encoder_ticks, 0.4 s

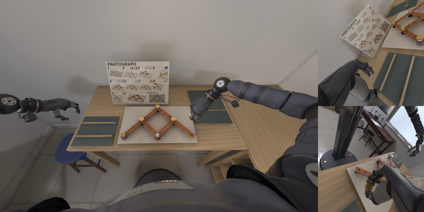R joints 68 67 -87 102 116 -70 -89, 406 -274 105, 0 0 -100, -38 92 0, 17, tips 16 30 124, 25 63 125, 6 61 125, -10 42 56, -22 41 51. L joints 100 80 -118 95 116 -41 -43, 502 413 151, 0 0 -100, -74 68 0, 41, tips 15 -19 124, 24 -75 125, 6 -75 125, -10 -40 65, -21 -39 59. Torso joints 737. Base. Head -9 53. Camera 124 -11 640, 60 -9 -80, -15 -99 0
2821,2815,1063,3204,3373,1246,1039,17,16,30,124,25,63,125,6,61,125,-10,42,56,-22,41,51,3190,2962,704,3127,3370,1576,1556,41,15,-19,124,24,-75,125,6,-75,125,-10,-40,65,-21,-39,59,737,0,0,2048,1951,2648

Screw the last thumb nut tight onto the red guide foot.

2852,2674,1035,3250,3333,1213,1058,2,17,55,115,22,49,120,5,49,120,-11,43,56,-21,41,52,3191,2962,705,3127,3370,1576,1556,41,15,-19,124,24,-75,125,6,-75,125,-10,-40,65,-21,-39,59,737,0,0,2048,1951,2648
